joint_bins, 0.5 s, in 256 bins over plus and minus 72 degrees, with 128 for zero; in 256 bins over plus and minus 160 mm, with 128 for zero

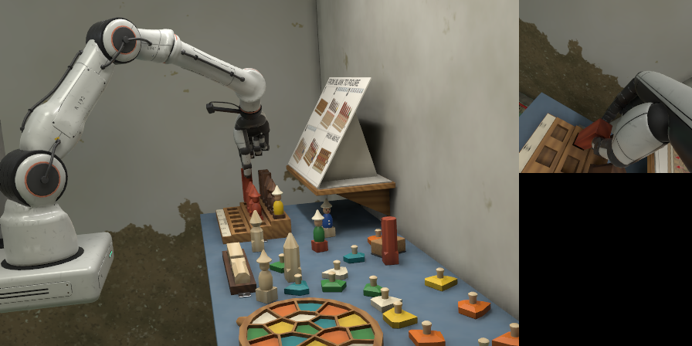R joints -34 33 80 24 58 -91, 562 480 139, 1 0 -100, 5 100 0, 12, tips 22 44 176, 22 89 178, 10 64 89, -15 61 79, -31 59 72. Torso joints 461. Base. Camera 398 -1310 433, 11 98 -17, 99 -12 -8

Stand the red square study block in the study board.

128 129 129 130 125 127 0 128 128 128 128 128 128 128 128 128 128 128 128 128 128 128 128 128 128 128
